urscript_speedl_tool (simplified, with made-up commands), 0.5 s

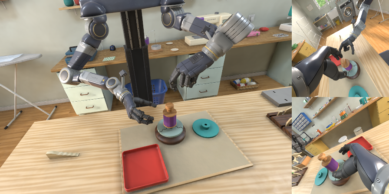R -18 414 484, 92 34 -19, -20 0 -98, 74, tips 15 3 124, 24 91 126, 6 92 125, -10 40 66, -22 39 59. L 107 301 489, -15 98 14, 96 11 24, 50, tips 15 -14 124, 24 -79 125, 6 -79 125, -10 -41 66, -21 -39 59. Base. Camera 542, -6 57 82, 99 11 0

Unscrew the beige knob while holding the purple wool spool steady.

right: speedl(in_tool([0.000, 0.000, 0.000, 0.00, 0.00, 0.00]), a=5)
right: rq_move(59)
right: set_thumb([0.000, 0.000, 0.000])
right: set_index([0.000, 0.000, 0.000])
right: set_middle([0.000, 0.000, 0.000])
right: set_ring([0.000, 0.000, 0.000])
right: set_little([0.000, 0.000, 0.000])
left: speedl(in_tool([-0.010, -0.033, 0.022, -0.13, -0.06, 0.70]), a=5)
left: rq_move(122)
left: set_thumb([0.000, 0.000, 0.000])
left: set_index([0.000, 0.000, 0.000])
left: set_middle([0.000, 0.000, 0.000])
left: set_ring([0.000, 0.000, 0.000])
left: set_little([0.000, 0.000, 0.000])
set_base([0.000, 0.000, 0.000])
